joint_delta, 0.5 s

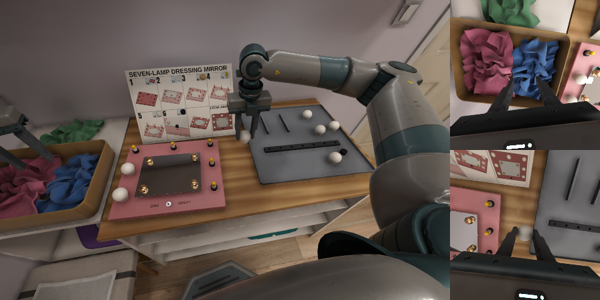R joints 86 49 -81 117 -90 97 -101, 537 -243 124, 0 0 -100, -20 -98 1, 43. L joints 82 57 -71 96 87 -103 44, 611 412 156, 0 0 -100, 12 -99 0, 60. Torso joints 649. Base. Head -19 49. Camera 129 -25 571, 62 -21 -76, -33 -95 0

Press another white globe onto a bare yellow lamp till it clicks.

R507317491385484501567490 L499501500501500501500500 T501 B500500500
